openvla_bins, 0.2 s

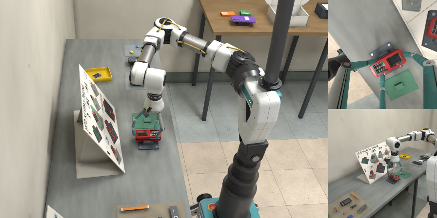R -51 104 1764, -7 76 64, -60 -55 59, 82, tips 0 -31 200, 67 39 199, -29 18 200. Camera 1266, 7 -76 -64

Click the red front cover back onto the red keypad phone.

128 130 130 128 128 128 98 128 128 128 128 128 128 128 128 128
